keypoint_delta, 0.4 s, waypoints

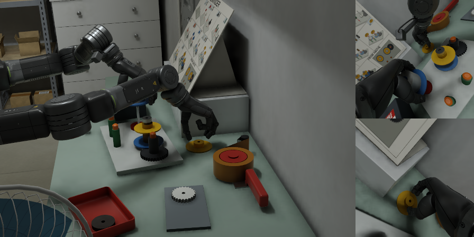R 33 635 1339, 0 100 0, 96 0 29, 40, tips 15 19 125, 24 75 126, 6 75 125, -10 40 66, -22 39 59. L -157 563 1453, 0 100 0, -100 0 8, 80, tips 15 -1 125, 21 -94 125, 4 -98 125, -12 -96 122, -27 -90 109. Base. Camera 1537, -2 40 92, 100 4 0

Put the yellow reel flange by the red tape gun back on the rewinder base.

R500522500511500503489500496t500506500i500493500m500494500r500500500l500500500 L500508500515499498486499501t500473499i499516500m501508500r501503500l500498500 B500500500
